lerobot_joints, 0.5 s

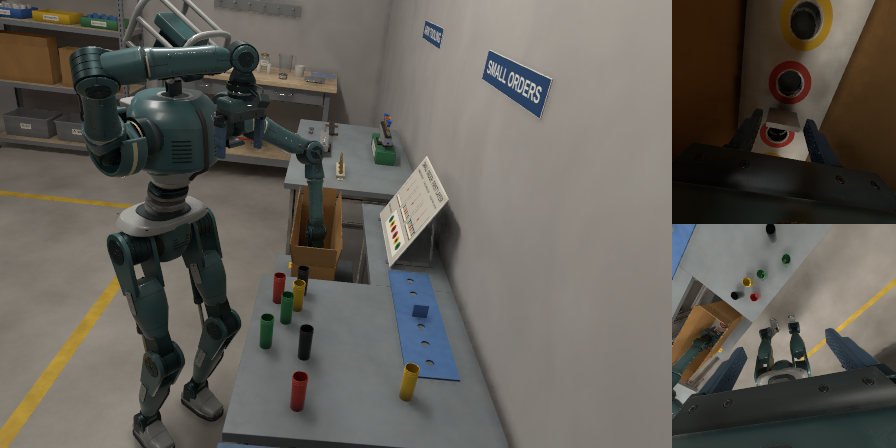R joints 142 27 -110 90 -45 97 -123, 401 -113 1301, 0 0 -100, 0 -100 0, 110. L joints 47 57 -121 72 -106 19 -21, 270 447 611, 1 1 -100, 82 57 1, 58. Torso joints 461. Base. Camera 1198 -932 1685, -47 76 -44, 81 57 12
{"right_j1.pos": 142.3, "right_j2.pos": 27.4, "right_j3.pos": -110.2, "right_j4.pos": 90.3, "right_j5.pos": -44.9, "right_j6.pos": 97.2, "right_j7.pos": -122.6, "right_grip.pos": 100, "left_j1.pos": 46.7, "left_j2.pos": 57.1, "left_j3.pos": -121.0, "left_j4.pos": 71.7, "left_j5.pos": -105.9, "left_j6.pos": 19.3, "left_j7.pos": -21.1, "left_grip.pos": 52, "t1.pos": 461.4, "forward.pos": 0.0, "left.pos": 0.0, "turn_left.pos": 0.0}

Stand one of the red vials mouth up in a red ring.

{"right_j1.pos": 142.3, "right_j2.pos": 27.4, "right_j3.pos": -110.2, "right_j4.pos": 90.3, "right_j5.pos": -44.9, "right_j6.pos": 97.2, "right_j7.pos": -122.6, "right_grip.pos": 100, "left_j1.pos": 61.7, "left_j2.pos": 80.9, "left_j3.pos": -116.5, "left_j4.pos": 102.5, "left_j5.pos": -114.1, "left_j6.pos": 38.7, "left_j7.pos": -20.3, "left_grip.pos": 52, "t1.pos": 461.5, "forward.pos": 0.1, "left.pos": -0.2, "turn_left.pos": 0.0}
